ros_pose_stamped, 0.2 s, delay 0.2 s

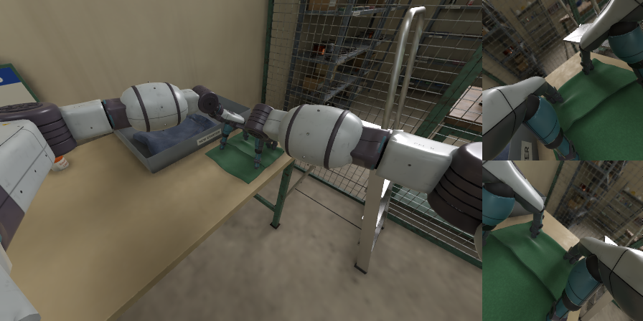R 802 240 829, 1 1 -100, 100 -1 1, 119, tips 21 -13 152, 30 130 153, 5 130 154. L 833 400 828, 0 -1 -100, -92 39 0, 118, tips 21 14 152, 30 -119 156, 6 -130 155. Base. Head 29 41. Camera 231 40 1321, 66 36 -66, 48 -88 0
right_pose: {position: {x: 0.8020, y: 0.2396, z: 0.8287}, orientation: {x: 0.711, y: 0.703, z: 0.008, w: 0.002}}
right_gripper: {position: 0.1190}
right_thumb: {thumb_x: 0.0210, thumb_y: -0.0135, thumb_z: 0.1517}
right_index: {index_x: 0.0298, index_y: 0.1303, index_z: 0.1533}
right_middle: {middle_x: 0.0052, middle_y: 0.1303, middle_z: 0.1544}
left_pose: {position: {x: 0.8328, y: 0.3997, z: 0.8281}, orientation: {x: 0.552, y: -0.834, z: 0.003, w: 0.001}}
left_gripper: {position: 0.1179}
left_thumb: {thumb_x: 0.0211, thumb_y: 0.0135, thumb_z: 0.1519}
left_index: {index_x: 0.0296, index_y: -0.1194, index_z: 0.1560}
left_middle: {middle_x: 0.0056, middle_y: -0.1301, middle_z: 0.1548}
base: {forward: 0.0000, left: 0.0000, turn_left: 0.000}
head: {pan: 0.498, tilt: 0.721}

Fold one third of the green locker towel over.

right_pose: {position: {x: 0.8014, y: 0.2398, z: 0.8539}, orientation: {x: 0.713, y: 0.701, z: 0.008, w: 0.001}}
right_gripper: {position: 0.1179}
right_thumb: {thumb_x: 0.0210, thumb_y: -0.0105, thumb_z: 0.1527}
right_index: {index_x: 0.0294, index_y: 0.1272, index_z: 0.1543}
right_middle: {middle_x: 0.0062, middle_y: 0.1273, middle_z: 0.1543}
left_pose: {position: {x: 0.8327, y: 0.3996, z: 0.8534}, orientation: {x: 0.552, y: -0.834, z: 0.001, w: 0.002}}
left_gripper: {position: 0.1163}
left_thumb: {thumb_x: 0.0211, thumb_y: 0.0105, thumb_z: 0.1529}
left_index: {index_x: 0.0296, index_y: -0.1252, index_z: 0.1551}
left_middle: {middle_x: 0.0056, middle_y: -0.1267, middle_z: 0.1551}
base: {forward: 0.0000, left: 0.0001, turn_left: 0.000}
head: {pan: 0.497, tilt: 0.722}
